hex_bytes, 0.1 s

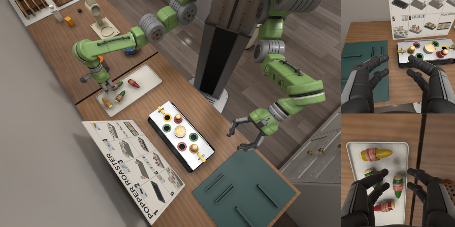R -373 751 467, -5 100 -5, -66 0 75, 40, tips 18 -28 146, 18 28 147, -18 28 147, -18 -29 147. L 229 603 135, -60 71 -38, -53 0 85, 41, tips 18 29 146, 18 -28 146, -18 -29 146, -18 29 147. Base. Camera 1674, -3 93 37, 100 3 0

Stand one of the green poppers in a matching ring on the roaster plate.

7F27F9859800800800ADC800800800800800800800800800800800800800800800800800800AD0800800800800800800800800800800800800800800800
